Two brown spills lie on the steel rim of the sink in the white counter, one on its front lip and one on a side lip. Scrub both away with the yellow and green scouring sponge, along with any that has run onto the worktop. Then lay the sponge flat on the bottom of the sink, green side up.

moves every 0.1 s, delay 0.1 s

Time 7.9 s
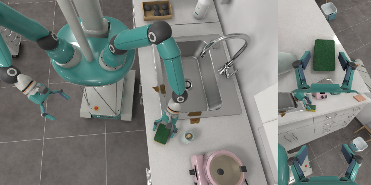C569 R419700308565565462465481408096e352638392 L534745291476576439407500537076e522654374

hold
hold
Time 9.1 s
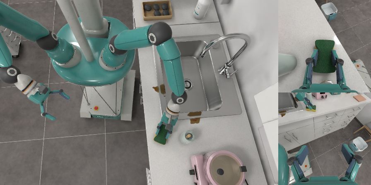C569 R419700308565565462465482408096e352638392 L534744291476576439407500537039e521653375

L503480524501501499500
L504482536
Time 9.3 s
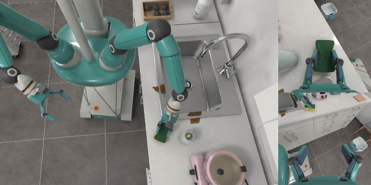C569 R419700308566565462465482408096e352638392 L534740296476576440407500537039e519650379

L505489545501501500500
L506496550502501500500
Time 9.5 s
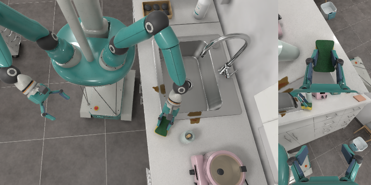C569 R419700308566565462465482408096e352638392 L535737305476576440407500538039e517647386

L506500551503501499500
L505504550
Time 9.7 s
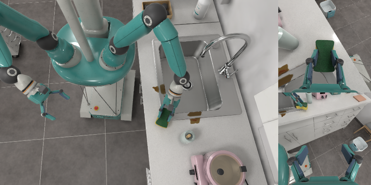C569 R419700308566565462465482408096e352638392 L536737316476578442407500538039e515644391

L504511542502501499500
L504518532
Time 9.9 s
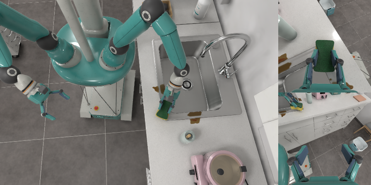C569 R418700308566565462465482408096e352638392 L537740326477578442408501538039e513643394

L503521520
L501518511
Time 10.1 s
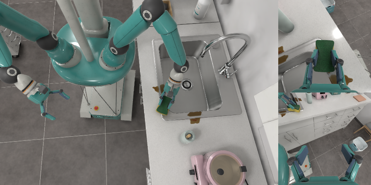C569 R419700308566565462465482408096e352638392 L537743330476579443408500539039e514643395

L500511505
hold
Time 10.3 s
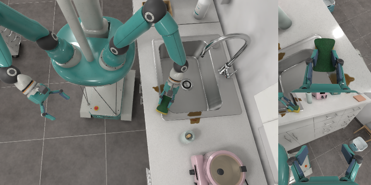C569 R418700308566565462465482408096e352638392 L537746332476578442408501539040e516644394

hold
hold
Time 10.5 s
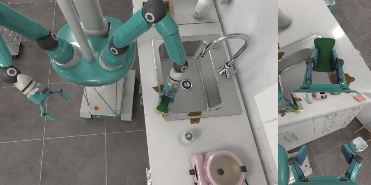C569 R418700308566565462465482408096e352638392 L537746332476578442408501539040e516645394

L499503511
L498503520
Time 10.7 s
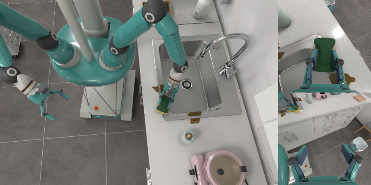C569 R418700308566565462465482408096e352638392 L537746333476578443408501539040e516644394

L498502525
L498502525
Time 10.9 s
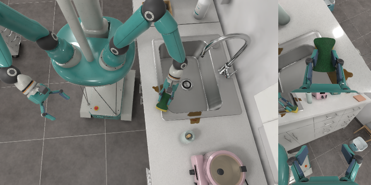C569 R418700308566565462465482408096e352638392 L537746338477578442408501539040e514643396

L498502525
L498502525
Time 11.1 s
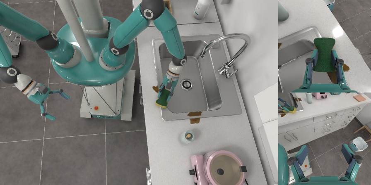C569 R418700308566565462465482408096e352638392 L537746343477578442408501539040e513643398

L498502525
L498502525
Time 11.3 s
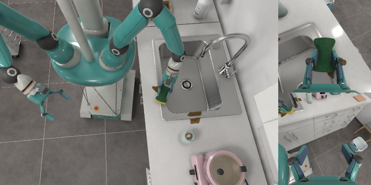C569 R418700308566565462465482408096e352638392 L536746349477578442408501538040e512642399

L498502525
L498502525
